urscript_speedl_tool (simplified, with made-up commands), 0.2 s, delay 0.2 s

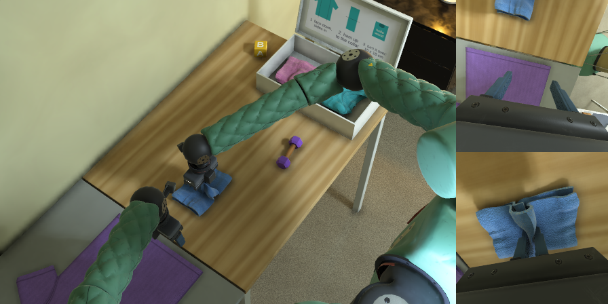R -145 1650 1039, 0 100 1, 59 -1 81, 11. L -221 1490 793, 11 98 14, 80 0 -60, 79. Base. Camera 1670, -3 81 58, 100 4 0

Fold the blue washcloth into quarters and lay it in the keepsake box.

right: speedl(in_tool([-0.003, -0.001, -0.122, 0.00, 0.00, 0.00]), a=5)
right: rq_move(243)
left: speedl(in_tool([0.001, 0.002, -0.001, 0.00, 0.00, 0.00]), a=5)
left: rq_move(72)
set_base([0.000, 0.000, 0.00])
